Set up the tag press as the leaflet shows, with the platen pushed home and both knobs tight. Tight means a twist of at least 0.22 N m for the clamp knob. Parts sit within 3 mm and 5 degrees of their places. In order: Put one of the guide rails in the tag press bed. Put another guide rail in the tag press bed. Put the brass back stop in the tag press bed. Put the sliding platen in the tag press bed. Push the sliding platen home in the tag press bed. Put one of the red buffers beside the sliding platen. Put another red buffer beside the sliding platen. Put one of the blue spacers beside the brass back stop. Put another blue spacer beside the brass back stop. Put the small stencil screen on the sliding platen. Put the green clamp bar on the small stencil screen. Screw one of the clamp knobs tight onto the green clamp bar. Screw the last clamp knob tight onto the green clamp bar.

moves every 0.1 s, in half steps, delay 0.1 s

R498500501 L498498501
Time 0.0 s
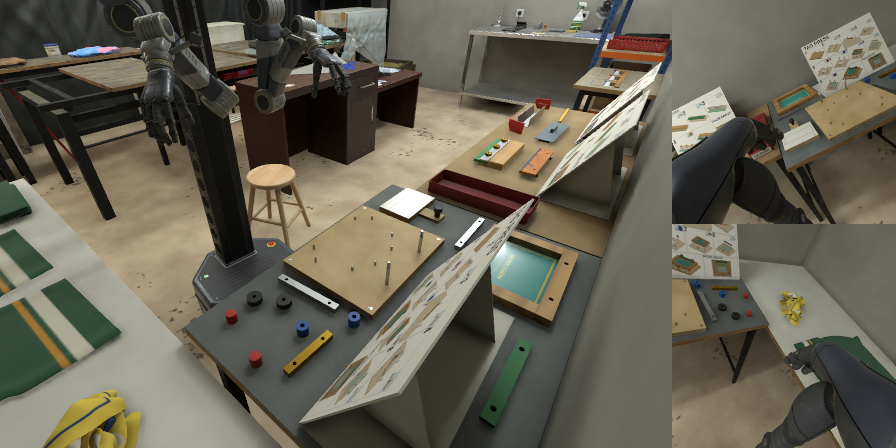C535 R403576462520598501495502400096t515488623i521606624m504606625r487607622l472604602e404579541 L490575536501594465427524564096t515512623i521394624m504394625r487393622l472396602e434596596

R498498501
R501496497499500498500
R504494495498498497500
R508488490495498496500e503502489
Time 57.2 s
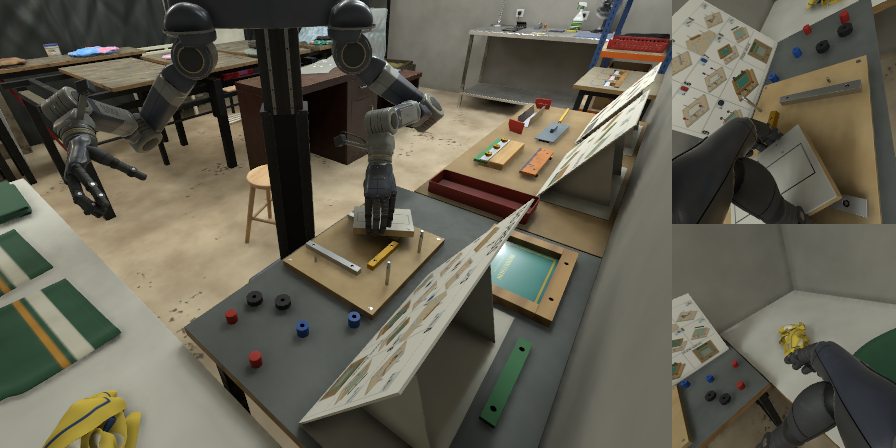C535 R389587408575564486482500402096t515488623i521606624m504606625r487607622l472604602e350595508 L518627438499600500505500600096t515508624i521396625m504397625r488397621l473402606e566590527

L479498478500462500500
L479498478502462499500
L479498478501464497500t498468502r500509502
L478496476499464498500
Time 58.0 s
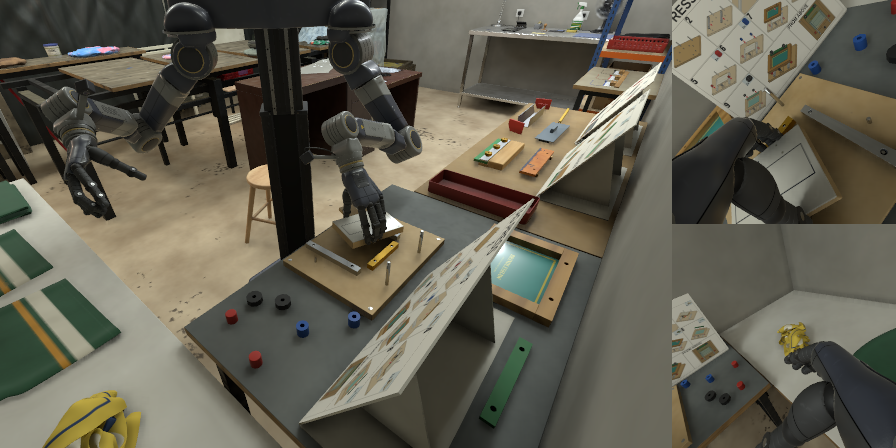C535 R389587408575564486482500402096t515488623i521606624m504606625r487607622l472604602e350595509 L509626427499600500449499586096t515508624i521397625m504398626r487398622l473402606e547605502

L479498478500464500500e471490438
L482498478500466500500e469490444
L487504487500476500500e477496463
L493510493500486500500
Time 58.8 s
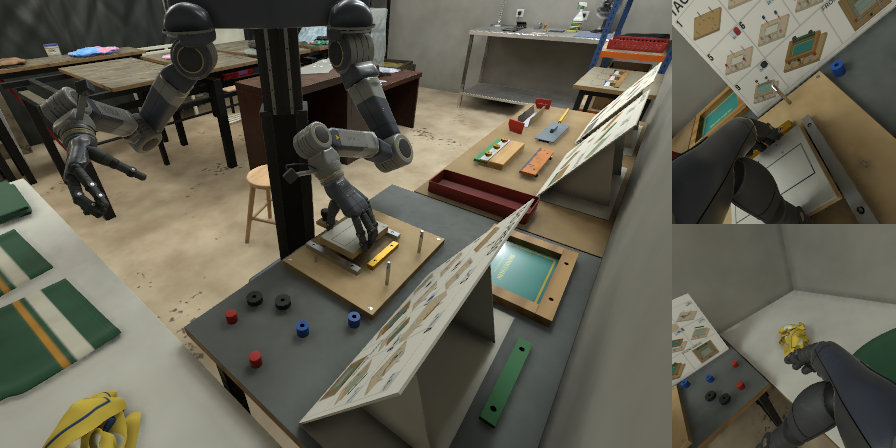C535 R389587408575564486482500402096t515488623i521606624m504606625r487607622l472604602e350595509 L503628420500600500424500565096t515508624i521397625m504398626r487398622l473402606e537604487

L501498502502500499500
L501500502506500494500
L501500502509500492500
L500502500512500493500
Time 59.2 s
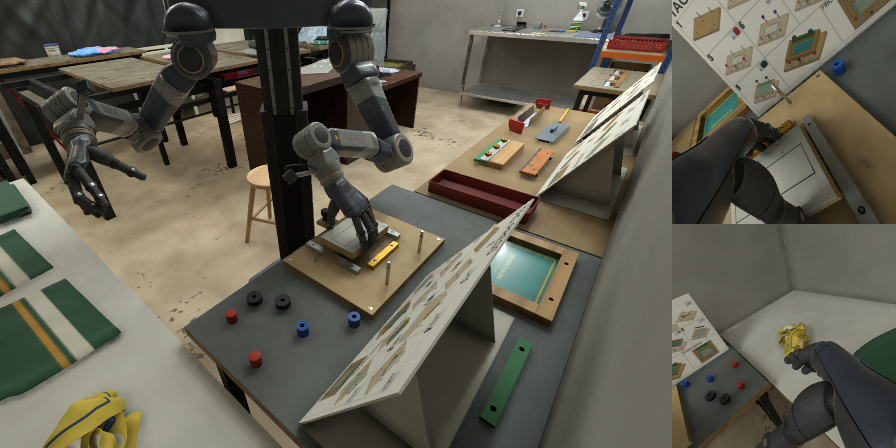C535 R389587408575564486482500402096t515488623i521606624m504606625r487607622l472604602e350595509 L503629420502600502424500565096t515508624i521397625m504398626r487398622l473402606e537604486

L500506500510500494500
L497508499
L496506498502502499500
L499506498500500500500
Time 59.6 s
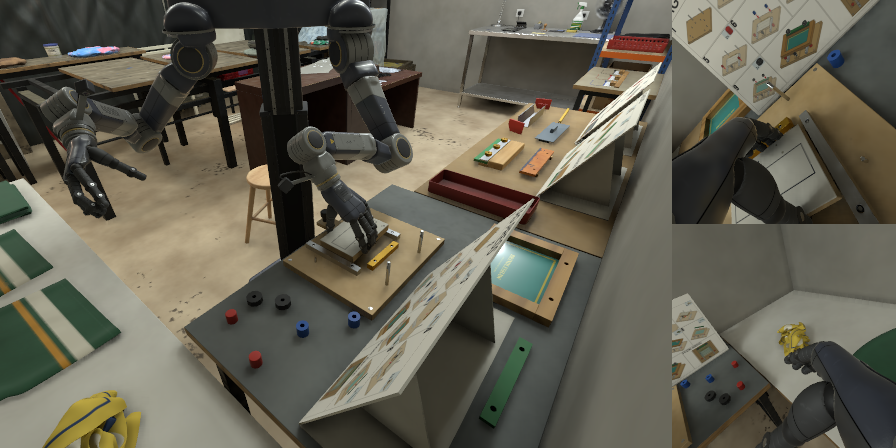C535 R389587408575564486482500402096t515488623i521606624m504606625r487607622l472604602e350595509 L503630420506599508424499565096t515508624i521397625m504398626r488398622l473402606e536603482

L503508501497500502500
L502510503494500506500
L503510505494500506500t500469503r500508502
L502508503495500503500
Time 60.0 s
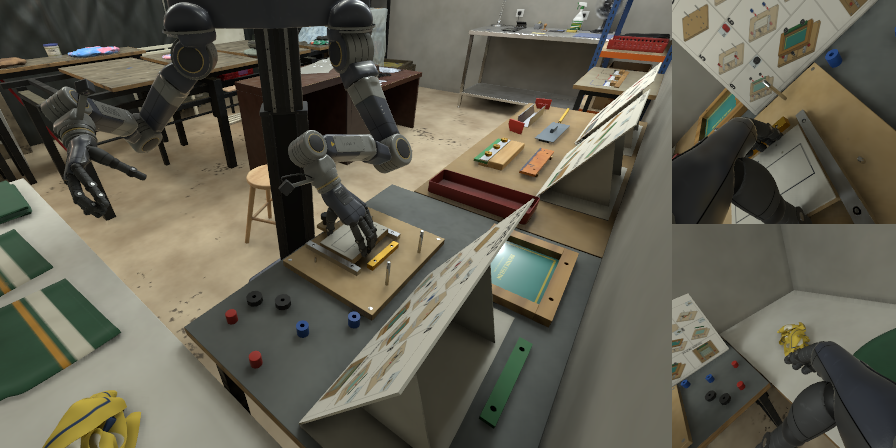C535 R389587408575564486482500402096t515488623i521606624m504606625r487607622l472604602e350595509 L503632420504600506424499565096t514508624i521397625m504397626r487397622l473402606e536604484

L502506503497500502500
hold
L502502503i500513503r500506501
hold
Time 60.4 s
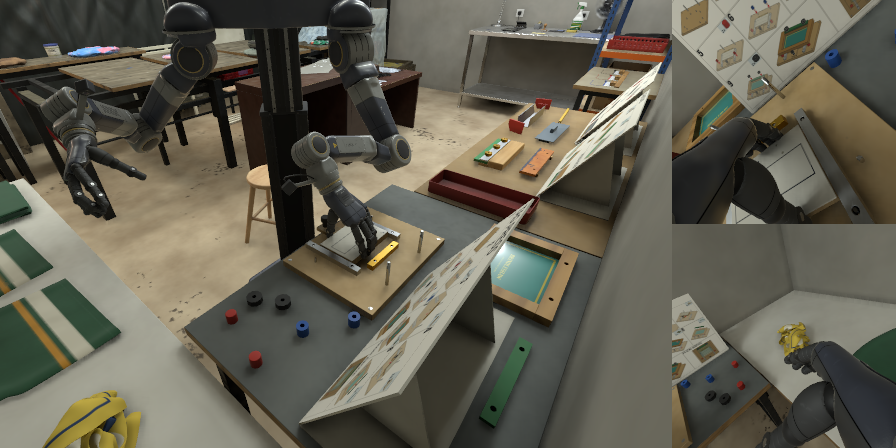C535 R389587408575564486482500402096t515488623i521606624m504606625r487607622l472604602e350595509 L503634420502600503424499565096t514508624i521397625m504398626r487398622l473402606e536605487

hold
L501498502500500500500
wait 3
L501500502t500477503i500510503m500509501r500505501
Lt500492502i500503501m500503501r500502500l500499500
L502502503501500502500t500501500i500499500m500499500r500499500
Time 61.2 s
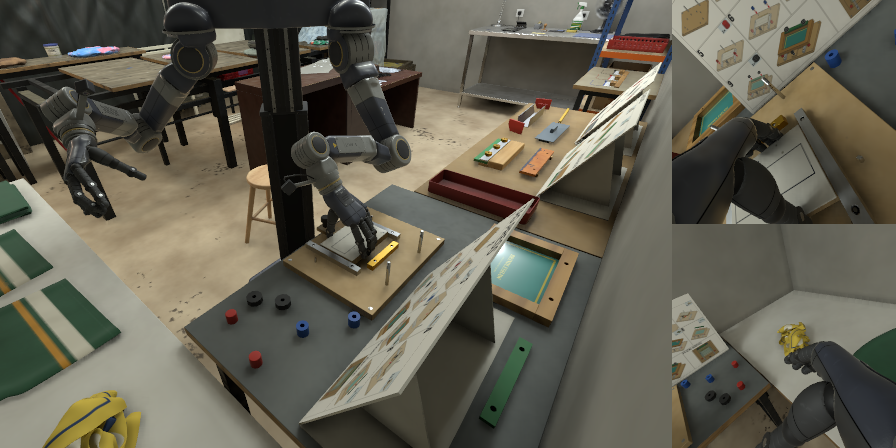C535 R389587408575564486482500402096t515488623i521606624m504606625r487607622l472604602e350595509 L503634420503600503424500565096t514508624i521396625m504398626r487398622l473402606e536605487

Lt500502500i500499500m500498500r500498500l500498499
Lt500502499i500498499m500496499r500496499l500497499
Lt500503499i500497499m500496499r500495499l500497498
Lt500505498i500495498m500495498r500495498l500493496
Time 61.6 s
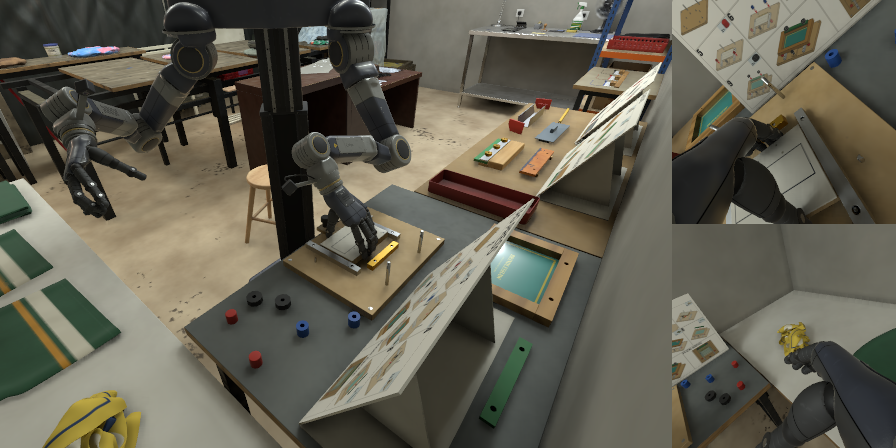C535 R389587408575564486482500402096t515488623i521606624m504606625r487607622l472604602e350595509 L503634420502600504424499565096t515512623i521394624m504395626r487395622l472400604e536605488

Lt500504498i500497498l499492495
Lt501501499i500500499m500498499l499492495
hold
Lt501500500i500496498
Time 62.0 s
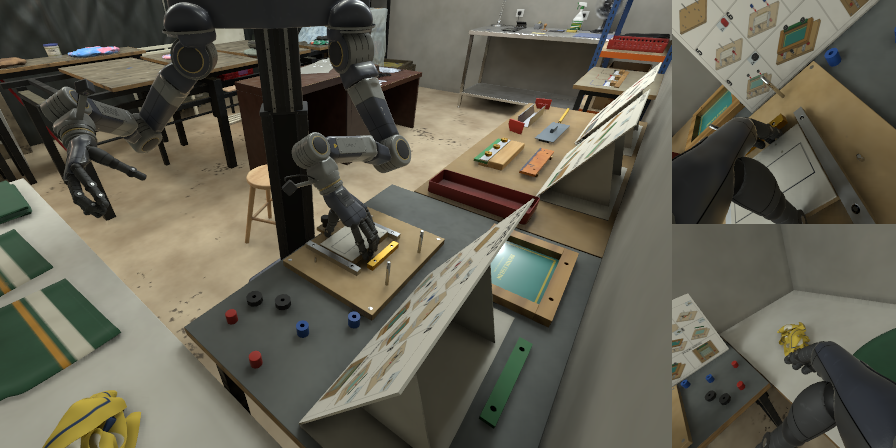C535 R389587408575564486482500402096t515488623i521606624m504606625r487607622l472604602e350595509 L503634420502600504424499565096t515516621i521392623m504391624r487391620l472394601e536605488

Ll499497498
Lt499500500i501494497
Li500497498
L501498502499500498500i500498499
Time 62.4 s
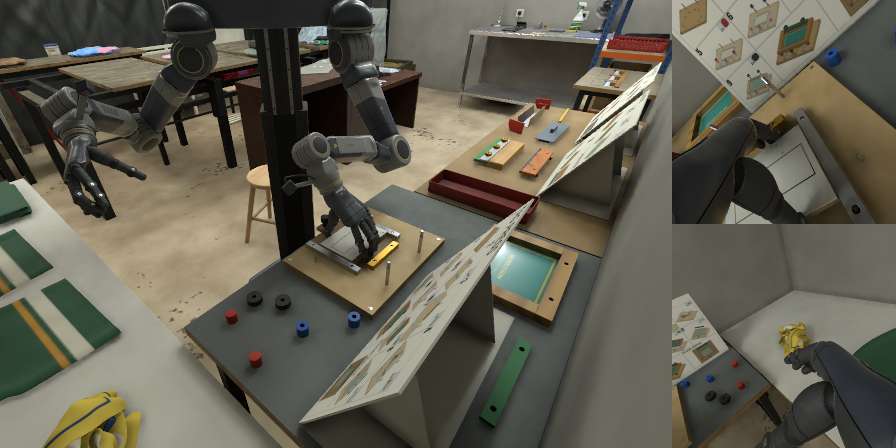C535 R389587408575564486482500402096t515488623i521606624m504606625r487607622l472604602e350595509 L503634420502600504424499565096t515516621i521392623m504390624r487390620l472393600e536605488

L501496502496500493500l500499499
L499492503491500489500t501500500
L498490504487500487500
L499490503486500485500l499497498
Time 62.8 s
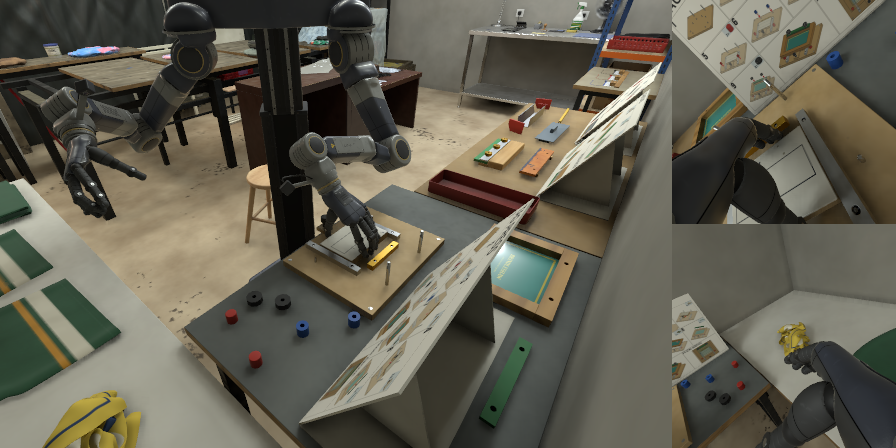C535 R389587408575564486482500402096t515488623i521606624m504606625r487607622l472604602e350595509 L503633420506600501424505565096t515515621i521394624m504390624r487390620l472394601e536605487

L510492496491500489500
L520496487
L526500481
L526500481l500499499
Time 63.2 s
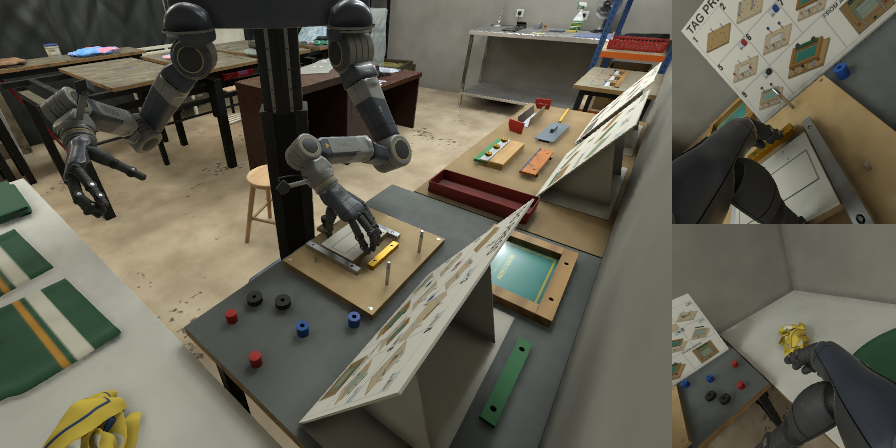C535 R389587408575564486482500402096t515488623i521606624m504606625r487607622l472604602e350595509 L505632419514599494425514565096t516516621i521394624m504390624r487390620l472392600e537605487

L521498485
L519498488t499499500
L515498490l499497498
L512500493
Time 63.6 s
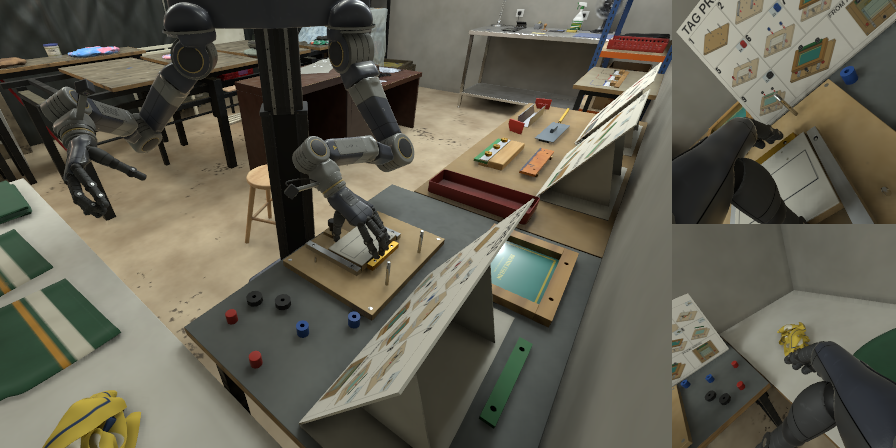C535 R389587408575564486482500402096t515488623i521606624m504606625r487607622l472604602e350595509 L509632415514599494425514565096t516516621i521394624m504390624r487390620l472394601e538604487

L508498495
L508498497l500498499
Lt500496502
Lt500495502l500500499
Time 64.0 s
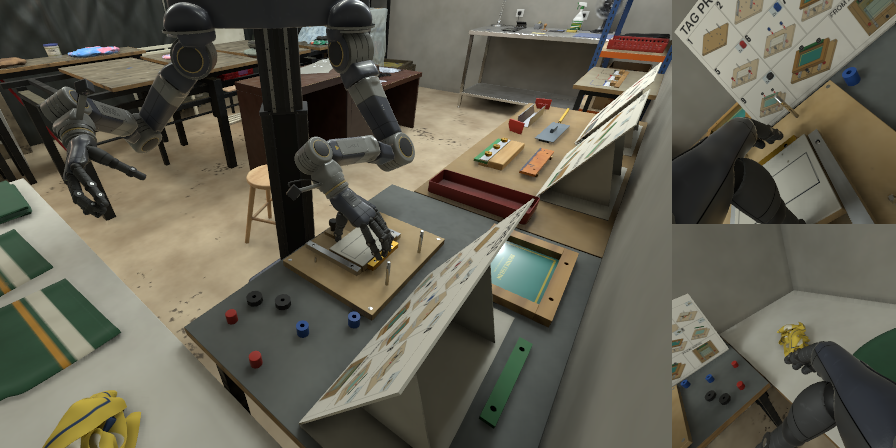C535 R389587408575564486482500402096t515488623i521606624m504606625r487607622l472604602e350595509 L510632414514599494425514565096t515518620i521394624m504390624r487390620l472392600e539604487

Lt500493502l500501501
Ri499500500m500493500r500499500 Lt500491503
Ri497500500m500467494r500480501l501492504 Lt500490503
Ri495500500m501444473r501448487l503463506 Lt499490503
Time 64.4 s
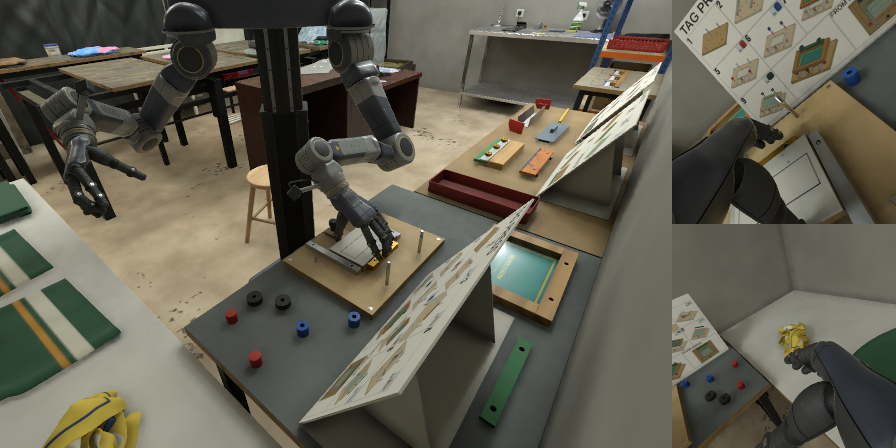C535 R389587408575564486482500402096t515488623i521606624m504605625r487607622l472604602e350595509 L510632414514599494425514565096t515519620i521394624m504390624r487390620l472392600e539604487

Ri495500500m502448456r502437457l507439486
Rm502471460r502457447l507445457 Lt499489503
Rm501491477r502484459l505472453
Rm501497492r501498486 Lt500489503
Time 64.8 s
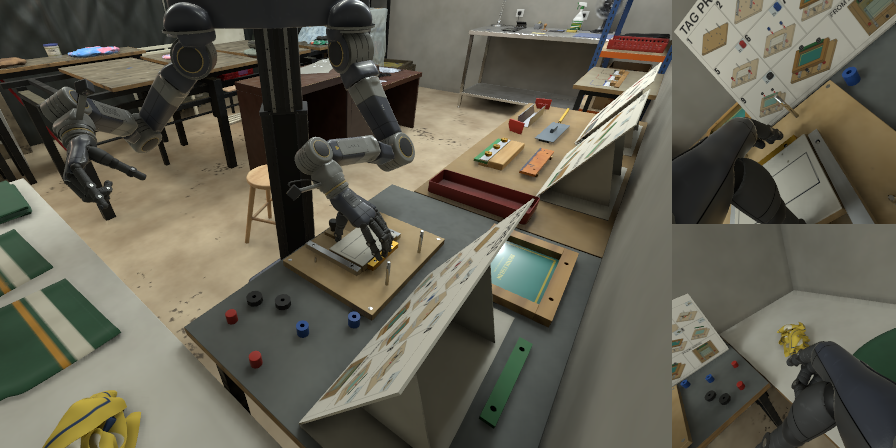C535 R389587408575564486482500402072t515488623i516605624m506545585r489541584l478543590e350595509 L510632414514599494425514565096t515518620i521394624m504390624r487390620l472392600e539604487

Rm500499494r500500498l500501493 Lt500489503
Rm500500496r500500498l500500498 Lt500488503
Rr500500498l500500498 Li500497499
Rr500500498l500500498 Le490508506
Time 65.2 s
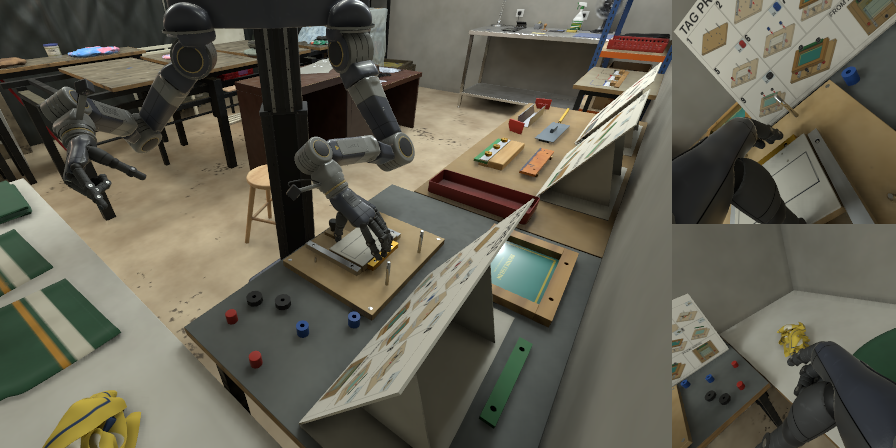C535 R389587408575564486482500402072t515488623i515605624m506543575r490540569l479539562e350595509 L510632414513599495425514565096t515517621i521394624m504390624r487390620l472392600e539604487

Rr500500498 Li500498499e474522519
Lt499488502e464526525
Le461524524
Le462522522
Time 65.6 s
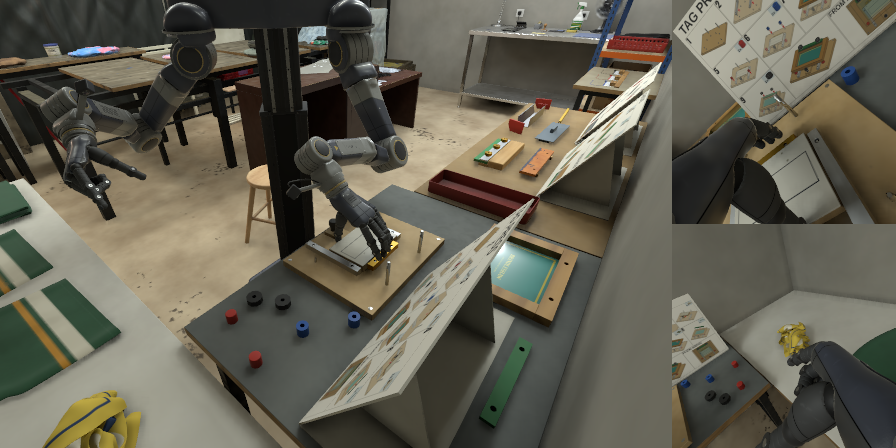C535 R389587408575564486482500402072t515488623i515605624m506543574r490540566l479539560e350595508 L510632414513599495425513565096t515516621i521392623m504390624r487390620l472393600e534608490

R504500500t500502501i500494502 L510498496t499492501i500497498m500498498r501497499l500498498e463520521
R517506489t500510502i500484502 L506498501t500496500i500495497m500495497r501495497l500496497e474514514
R533514477501502502500t500512501i500484501 L497494507t500498499
R551524461501506502500t500513501i500489500 L498480508t499500499r500497498
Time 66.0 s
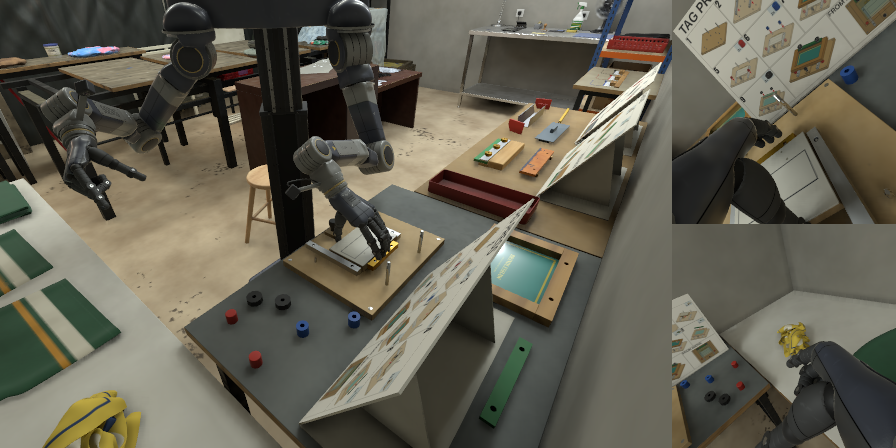C535 R390588407575564486482500402066t515490624i515599626m506543574r490540566l479539560e350595508 L509632415513599495425514565096t515514621i521389621m504389622r488388619l472392600e526612495

R566532447499508503500t500509500i500491499 L504462510t499501498l500497498
R572538441499508503500i500490500 L528456525496508505500t499503499
R575540439499508503500t500503498i500495500 L553460547494518509500t500506499
R578538440499510503500t500508499i500495500e521502440 L574468562493524511500t501506499e456534626
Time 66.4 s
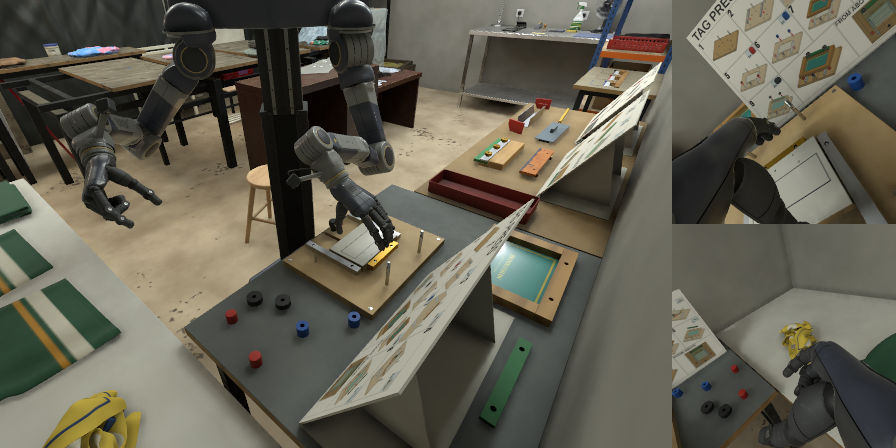C535 R403595396574566484478500402044t515504625i515583625m506543574r490540566l479539560e353597499 L511625417512599493426514566096t514514619i521386620m504386621r488385617l472389597e527612496

R578538440499510503500t500511500e525500437 L582474567491526513500t501504499
R575538439499510503500t500506500i500492499m500500499l500501499e531500433 L585476567492526514500
R576540436499510503500t500501500i500499500m500501500 L584478566492526514500
R575540434499510503500t500503500i500496500m500501500 L585480565491526513500
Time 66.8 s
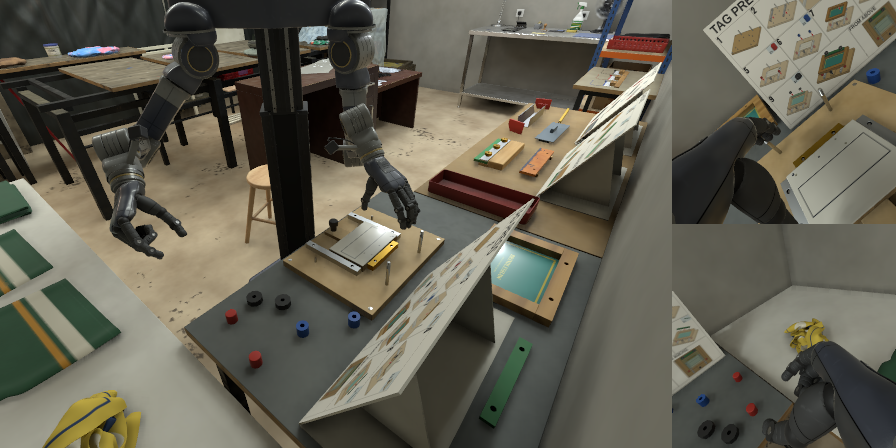C535 R419604382571567479472500404032t515513624i515577625m506543574r490540566l479539560e358597485 L527619431500599486439511578096t515520619i521386620m504386621r488385617l472388597e511618522

R575540434499510503500t501516498i502487498m500500498r500501498l500500498 L585480565493526511500
R576540436499510503500t500501500i500501500m500499500r500501500l500500501 L584480566494528513500
R578540437499510503500t500499500i500506500e557486433 L584478566495528515500
R576538436499510503500r500500501 L584478566498528515500
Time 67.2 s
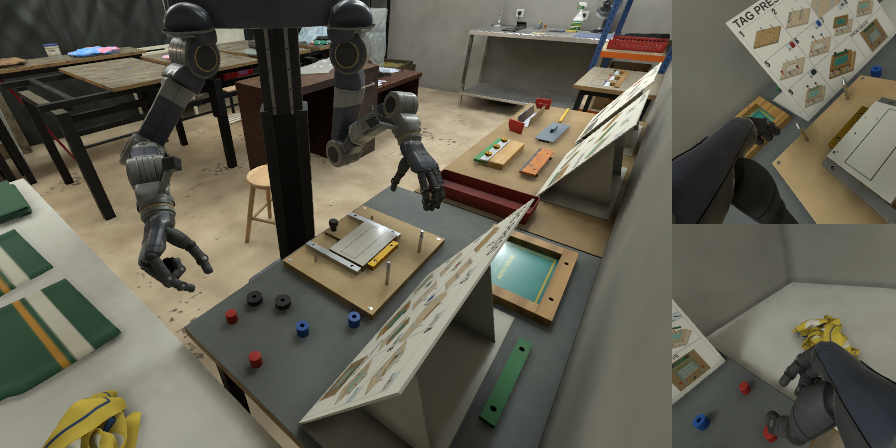C535 R435613368569568476466500406019t516522624i516568624m506544573r490540565l478539558e369597471 L545615444487597482454510588096t515520619i521386620m504386621r488385617l472388597e504618522

R573538435499510503500 L583478564498528515500
R571538437499510503500m500501500 L581478562498526515500
R569536440499510503500 L578480560498524515500e600478513
R549534458501508502500 L559482548499520513500e580476518
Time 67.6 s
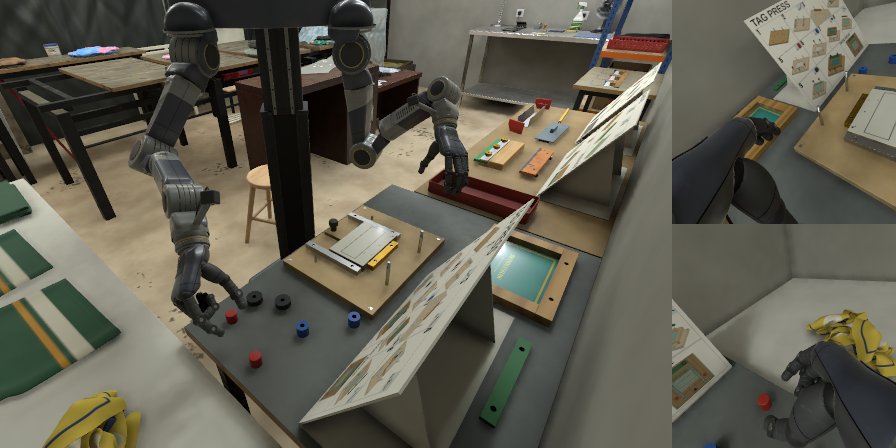C535 R452622353566570472460500408030t515516624i516578625m506543574r490540566l478539560e384592457 L563610458472595484472508596096t515520619i521386620m504386621r488385617l472388597e524616520

R524530478 L540488534501514509500e555480513
R505518492 L519492519
R499508498
L497498502500500500500
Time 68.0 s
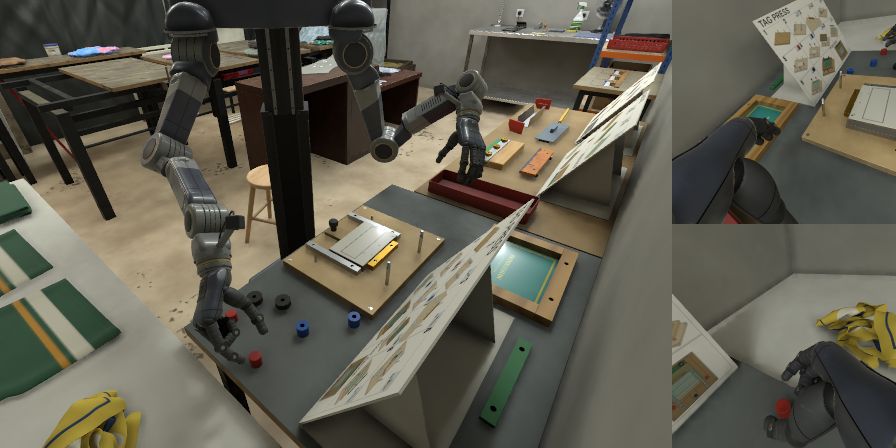C535 R460629347564571470458500409031t515516624i516578625m506544574r490540566l478539560e394589452 L573607466464592487482507598096t515520619i521386620m504386621r488385617l472388597e537612523

R496498500
R497498502t500503500i500498500
R498508501t500505500i500496500
R498520501
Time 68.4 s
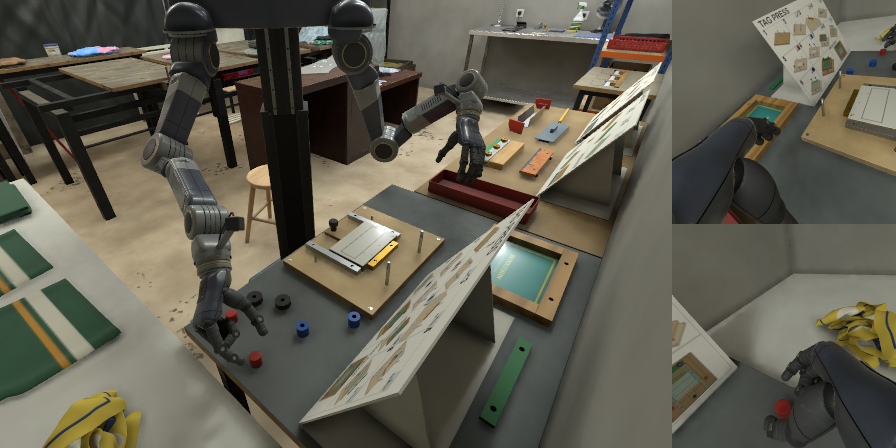C535 R460629347564571470457500410030t515516624i516578625m506544574r490540566l478539560e394589452 L573607466464592487482507598096t515520619i521386620m504386621r488385617l472388597e537612523

R498526501t500504500i500496500
R497528499t500504500i500496500
R497526499498502501500
R497522502t499504500i499497500
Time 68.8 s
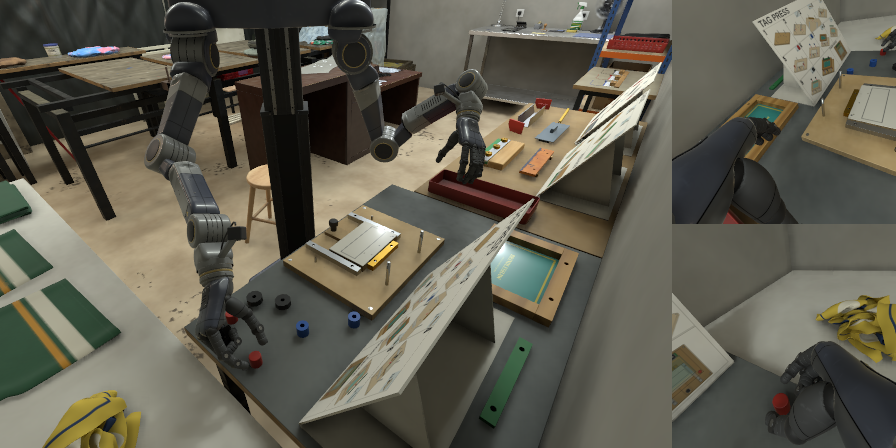C535 R460635346564571470458500409022t515521624i516573625m506544574r490540566l478539560e396590452 L573607466464592487482507598096t515520619i521386620m504386621r488385617l472388597e537612523

R498514504t499504500i499497500
Rt500504500
Rt500504500i500496500
Rt500504500
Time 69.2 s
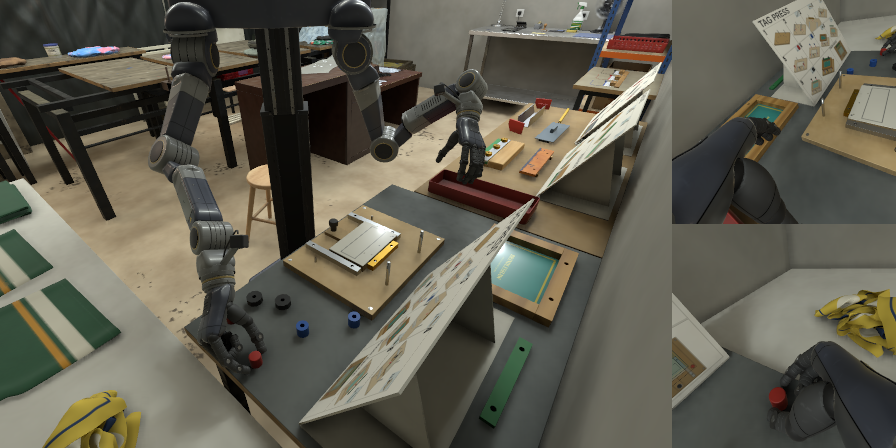C535 R459638346563571469457500410016t515526624i515570625m506544574r490540566l478539560e397591453 L573607466464592487482507598096t515520619i521386620m504386621r488385617l472388597e537612523

Rt500504500i500496500
Rt500504500i500496500
Rt500504500
Rt500504500i500496500
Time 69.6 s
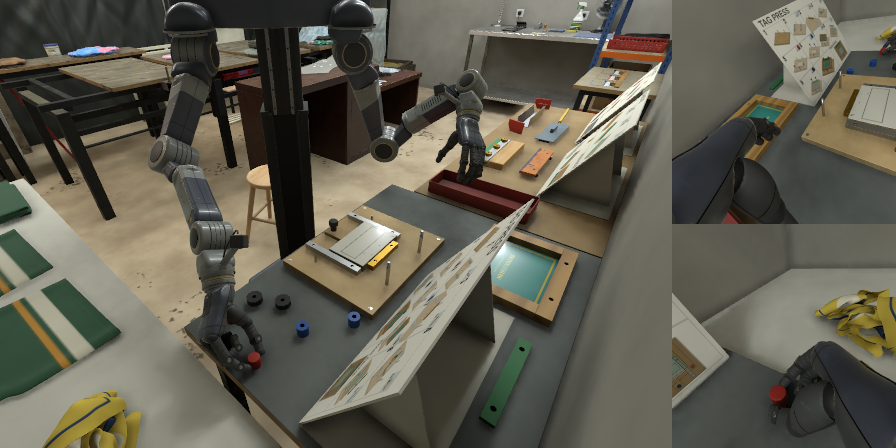C535 R459638346563571469457500410010t515530624i515566625m506544574r490540566l478539560e397591453 L573607466464592487482507598096t515520619i521386620m504386621r488385617l472388597e537612523

Rt500501500i500499500
Rt501505498i501494498m500500499r500500499l501500498
Rt501509497i502490497m500500497r500500497
Rt501510497l501500497
Rt501510497i501491498m500500497r500500497
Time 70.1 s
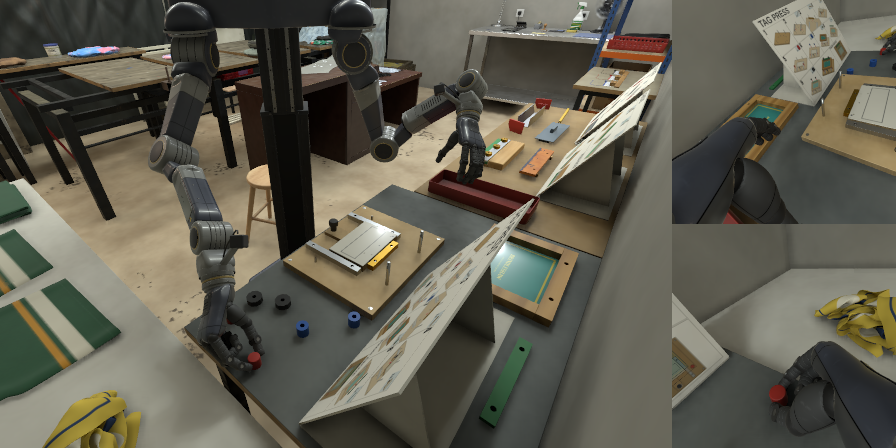C535 R459638346563571469457500410007t515532624i516564625m506544573r490540565l479540559e397591453 L573607466464592487482507598096t515520619i521386620m504386621r488385617l472388597e537612523

Rt501510497m500500497r500500497l501500498
Rm500500497r500500497l500500498
R496498500t501510497i501490497m500500497r500500497l500500498
Rm500500497r500500497l500500498
